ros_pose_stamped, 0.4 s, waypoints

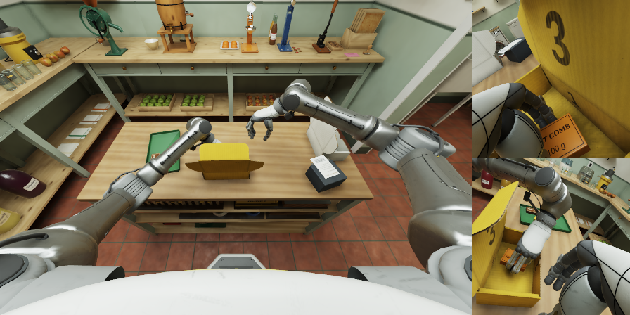R 629 -99 982, -15 1 -99, 36 93 -4, 40, tips 14 22 134, 25 79 135, 7 79 135, -11 80 132. L 581 70 823, -14 2 -99, 18 98 0, 51, tips 13 -15 134, 25 -83 135, 6 -82 135, -11 -46 60. Base. Head 0 52. Camera 132 0 1475, 61 0 -79, 0 -100 0
right_pose: {position: {x: 0.6288, y: -0.0992, z: 0.9817}, orientation: {x: -0.187, y: -0.980, z: 0.007, w: 0.073}}
right_gripper: {position: 0.0402}
right_thumb: {thumb_x: 0.0139, thumb_y: 0.0225, thumb_z: 0.1344}
right_index: {index_x: 0.0246, index_y: 0.0786, index_z: 0.1353}
right_middle: {middle_x: 0.0067, middle_y: 0.0791, middle_z: 0.1351}
right_ring: {ring_x: -0.0108, ring_y: 0.0798, ring_z: 0.1317}
left_pose: {position: {x: 0.5807, y: 0.0696, z: 0.8232}, orientation: {x: -0.090, y: -0.993, z: -0.006, w: 0.073}}
left_gripper: {position: 0.0511}
left_thumb: {thumb_x: 0.0128, thumb_y: -0.0153, thumb_z: 0.1341}
left_index: {index_x: 0.0252, index_y: -0.0827, index_z: 0.1353}
left_middle: {middle_x: 0.0064, middle_y: -0.0824, middle_z: 0.1352}
left_ring: {ring_x: -0.0112, ring_y: -0.0463, ring_z: 0.0603}
base: {forward: 0.0000, left: 0.0000, turn_left: 0.000}
head: {pan: 0.001, tilt: 0.909}

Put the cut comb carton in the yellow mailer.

right_pose: {position: {x: 0.6289, y: -0.0985, z: 0.9817}, orientation: {x: -0.182, y: -0.981, z: 0.005, w: 0.071}}
right_gripper: {position: 0.0405}
right_thumb: {thumb_x: 0.0135, thumb_y: 0.0220, thumb_z: 0.1336}
right_index: {index_x: 0.0246, index_y: 0.0781, index_z: 0.1353}
right_middle: {middle_x: 0.0068, middle_y: 0.0790, middle_z: 0.1351}
right_ring: {ring_x: -0.0109, ring_y: 0.0796, ring_z: 0.1317}
left_pose: {position: {x: 0.5807, y: 0.0697, z: 0.8237}, orientation: {x: -0.087, y: -0.993, z: -0.004, w: 0.074}}
left_gripper: {position: 0.0525}
left_thumb: {thumb_x: 0.0128, thumb_y: -0.0142, thumb_z: 0.1340}
left_index: {index_x: 0.0253, index_y: -0.0838, index_z: 0.1354}
left_middle: {middle_x: 0.0064, middle_y: -0.0835, middle_z: 0.1352}
left_ring: {ring_x: -0.0111, ring_y: -0.0453, ring_z: 0.0613}
base: {forward: -0.0003, left: -0.0004, turn_left: 0.000}
head: {pan: 0.000, tilt: 0.906}
